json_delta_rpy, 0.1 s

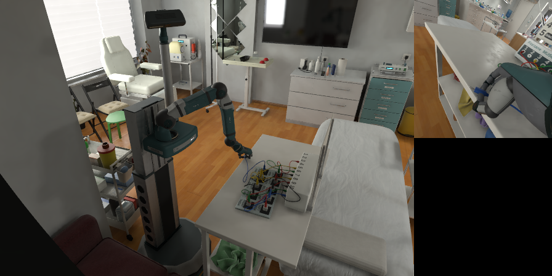R 339 458 857, -16 25 -95, 83 56 1, 4, tips 18 30 106, 19 53 107, 7 45 63. Base. Camera 1025 -964 1915, -51 71 -49, 82 57 -3

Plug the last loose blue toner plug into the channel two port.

{"arm": {"position": {"x": -0.2, "y": 0.1, "z": 4.7}, "grip": 0.00}}
